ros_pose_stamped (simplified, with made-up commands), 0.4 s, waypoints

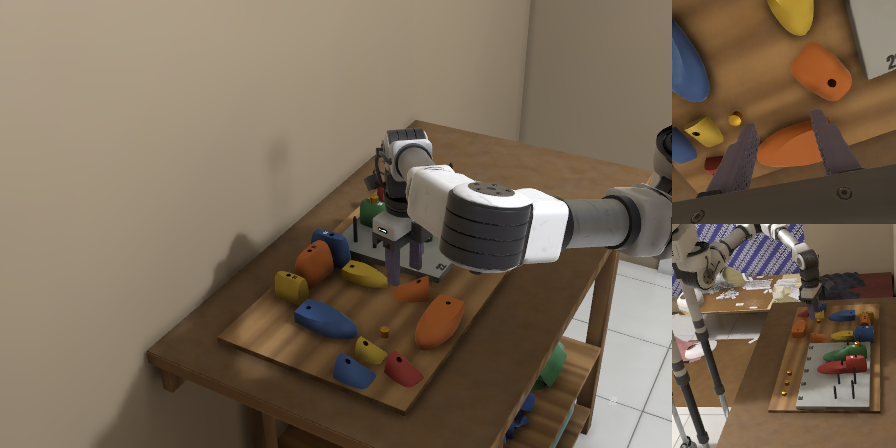R 660 7 102, 0 0 -100, -25 -97 0, 49. Base. Camera 199 1065 928, 41 -74 -54, -89 -46 -4
pose: {position: {x: 0.6596, y: 0.0073, z: 0.1019}, orientation: {x: -0.992, y: 0.126, z: -0.001, w: 0.001}}
gripper: {position: 0.0486}
base: {forward: 0.0000, left: 0.0000, turn_left: 0.000}

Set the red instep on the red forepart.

pose: {position: {x: 0.6177, y: 0.1425, z: 0.0589}, orientation: {x: -0.986, y: 0.167, z: 0.001, w: 0.000}}
base: {forward: -0.0002, left: 0.0000, turn_left: 0.000}
